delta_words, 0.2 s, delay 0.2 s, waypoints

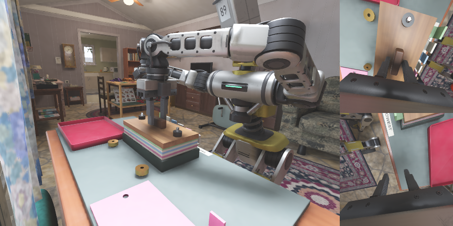R -91 113 759, 1 100 0, -79 1 -61, 42. L -35 147 506, 0 100 0, 79 0 61, 34. Base. Camera 255, 1 24 97, 100 -2 0

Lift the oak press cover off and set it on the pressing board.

R right 0 ccw 1 L down 6 tipaway 0 B500500500
